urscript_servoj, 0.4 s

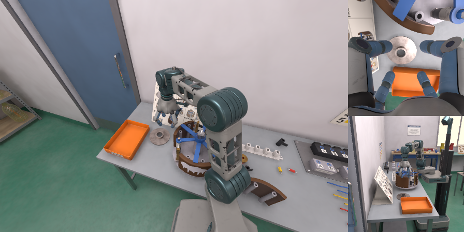R joints -19 -30 17 89 0 74 -89, 477 355 217, 1 1 -100, -75 67 0, 76, tips 0 -47 157, 48 0 157, 0 48 158, -47 0 158. Torso joints 586. Base. Camera 18 186 740, 68 20 -71, 28 -96 0
servoj([-0.3318, -0.5244, 0.2888, 1.5466, -0.0001, 1.2962, -1.5565])
rq_move(135)
set_thumb([0.000, -0.047, 0.157])
set_index([0.048, 0.000, 0.157])
set_middle([0.000, 0.048, 0.158])
set_ring([-0.047, 0.000, 0.158])
set_torso([0.586])
set_base([0.000, 0.000, 0.0000])

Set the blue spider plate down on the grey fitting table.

servoj([-0.2398, -0.5502, 0.0446, 1.6293, -0.0077, 1.4689, -1.6161])
rq_move(134)
set_ring([-0.048, 0.000, 0.157])
set_base([0.000, 0.000, -0.0003])
